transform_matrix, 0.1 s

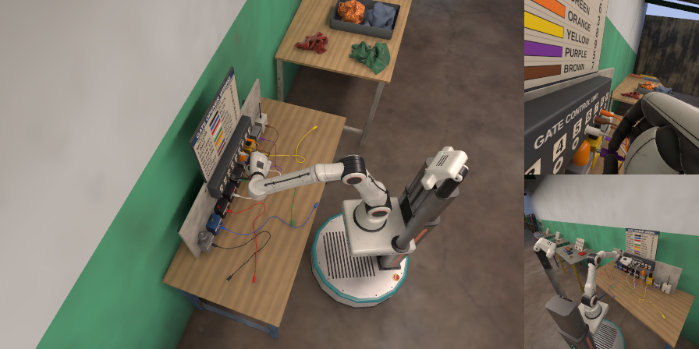R 668 -256 249, 33 -45 -83, -38 -87 32, 0, tips 24 52 155, 26 80 157, 10 64 89, -14 61 79, -31 59 72. Base. Camera 560 721 1819, 2 -50 -87, -100 5 -5
matrix: 0.864 -0.384 0.326 0.668 -0.217 -0.867 -0.448 -0.256 0.455 0.317 -0.832 0.249; gripper: 0.000; thumb: 0.024 0.052 0.155; index: 0.026 0.080 0.157; middle: 0.010 0.064 0.089; ring: -0.014 0.061 0.079; little: -0.031 0.059 0.072
base: 0.000 0.000 0.000

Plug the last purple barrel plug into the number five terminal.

matrix: 0.861 -0.399 0.316 0.675 -0.235 -0.863 -0.447 -0.258 0.451 0.310 -0.837 0.249; thumb: 0.025 0.057 0.152; index: 0.027 0.075 0.154; ring: -0.015 0.061 0.079; little: -0.031 0.059 0.071
